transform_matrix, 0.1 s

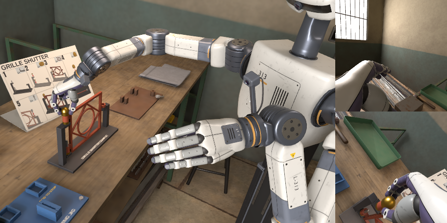R 639 -410 237, 0 0 -100, 90 -44 -1, 20, tips 16 29 125, 24 65 125, 7 64 125, -10 42 57, -22 41 51. L 552 128 470, 57 -58 -58, -82 -38 -42, 96, tips 15 12 123, 21 -106 124, 4 -106 125, -13 -107 122, -28 -104 102. Camera 818 504 811, -48 -72 -51, -87 48 14
right matrix: 0.441 0.898 -0.005 0.639 0.898 -0.441 0.002 -0.410 -0.001 -0.005 -1.000 0.237; gripper: 0.020; thumb: 0.016 0.029 0.125; index: 0.024 0.065 0.125; middle: 0.007 0.064 0.125; ring: -0.010 0.042 0.057; little: -0.022 0.041 0.051
left matrix: -0.025 -0.822 0.569 0.552 -0.720 -0.380 -0.581 0.128 0.694 -0.424 -0.582 0.470; gripper: 0.096; thumb: 0.015 0.012 0.123; index: 0.021 -0.106 0.124; middle: 0.004 -0.106 0.125; ring: -0.013 -0.107 0.122; little: -0.028 -0.104 0.102

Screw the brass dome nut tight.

right matrix: 0.829 0.560 -0.008 0.640 0.560 -0.829 0.003 -0.412 -0.005 -0.006 -1.000 0.237; gripper: 0.006; thumb: 0.016 0.039 0.122; index: 0.023 0.059 0.124; middle: 0.006 0.059 0.123; ring: -0.010 0.043 0.056; little: -0.021 0.041 0.051
left matrix: -0.026 -0.822 0.568 0.552 -0.720 -0.379 -0.581 0.127 0.694 -0.424 -0.582 0.471
